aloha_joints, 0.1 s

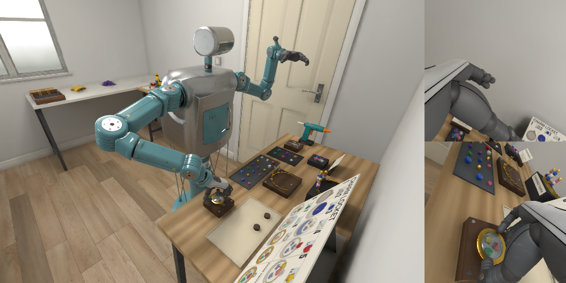R joints 78 78 -97 117 91 -34 -30, 400 -279 35, 0 0 -100, 50 87 0, 32, tips 15 15 109, 16 79 109, 6 45 63. L joints 18 61 62 132 99 -83 90, 353 347 497, 45 -86 -24, -89 -46 -2, 96, tips 15 12 123, 21 -106 124, 4 -106 125. Torso joints 280. Base. Camera 783 -726 636, -59 64 -49, 73 68 0
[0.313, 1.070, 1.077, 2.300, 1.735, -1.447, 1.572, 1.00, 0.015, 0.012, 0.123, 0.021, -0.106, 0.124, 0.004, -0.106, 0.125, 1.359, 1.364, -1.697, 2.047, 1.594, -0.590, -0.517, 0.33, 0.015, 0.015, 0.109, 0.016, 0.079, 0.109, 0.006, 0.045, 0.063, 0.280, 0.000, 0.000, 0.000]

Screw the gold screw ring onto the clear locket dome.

[0.313, 1.071, 1.076, 2.300, 1.735, -1.446, 1.574, 1.00, 0.015, 0.012, 0.123, 0.021, -0.106, 0.124, 0.004, -0.106, 0.125, 1.316, 1.401, -1.694, 2.163, 1.113, -0.547, 0.138, 0.18, 0.016, 0.018, 0.109, 0.016, 0.075, 0.109, 0.006, 0.045, 0.063, 0.280, 0.000, 0.000, 0.000]
